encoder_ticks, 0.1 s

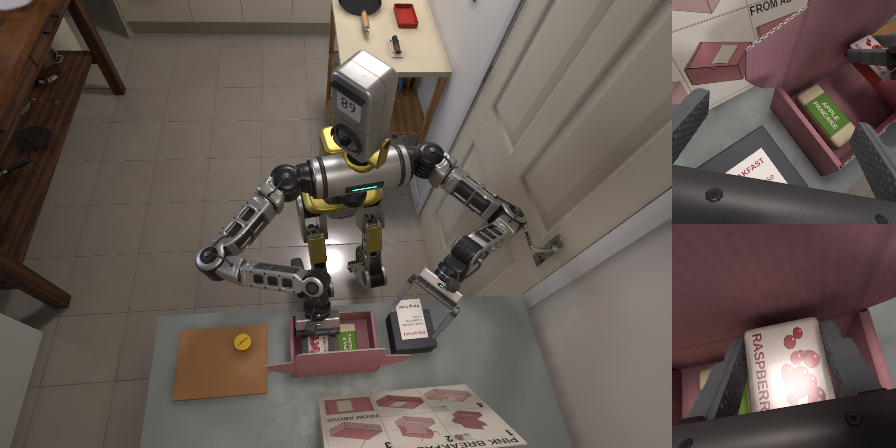R joints 76 53 -68 119 -135 88 69, 525 -229 963, 70 -11 -71, -16 -99 0, 55. L joints 83 37 -60 106 80 -65 14, 510 22 1071, 47 -65 -61, -81 -59 0, 110. Torso joints 332. Base. Camera 724 -302 2018, -47 18 -86, 24 97 6
2913,2655,1272,3402,518,3045,2832,55,2997,2467,1367,3251,2957,1306,2202,110,332,0,0,2048

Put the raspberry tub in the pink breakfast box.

2872,2660,1254,3401,473,3010,2847,46,2997,2467,1367,3251,2957,1306,2202,110,332,0,0,2048
